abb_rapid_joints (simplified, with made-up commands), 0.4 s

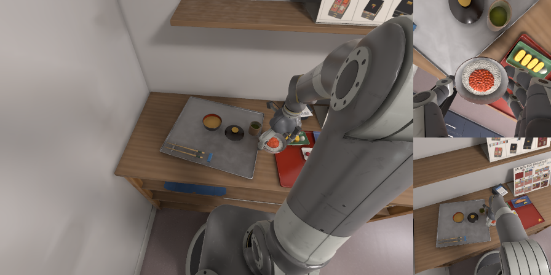R joints -16 11 -23 124 -8 55 26, 476 -39 151, 0 1 -100, 61 -79 -1, 107, tips 0 -68 176, 30 54 178, 0 62 178, -30 55 178. Torso joints 748. Base. Camera 11 170 766, 56 11 -82, 19 -98 0
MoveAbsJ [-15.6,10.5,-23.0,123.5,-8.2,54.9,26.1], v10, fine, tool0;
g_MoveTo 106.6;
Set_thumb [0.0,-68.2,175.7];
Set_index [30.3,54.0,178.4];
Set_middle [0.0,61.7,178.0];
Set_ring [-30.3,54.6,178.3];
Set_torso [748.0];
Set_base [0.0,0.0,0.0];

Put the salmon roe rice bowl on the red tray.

MoveAbsJ [-6.8,12.5,-26.3,123.0,-6.4,53.8,13.9], v300, fine, tool0;
g_MoveTo 91.7;
Set_thumb [0.0,-49.4,176.1];
Set_index [30.3,46.3,178.2];
Set_middle [0.0,45.9,177.9];
Set_ring [-30.3,45.0,178.1];
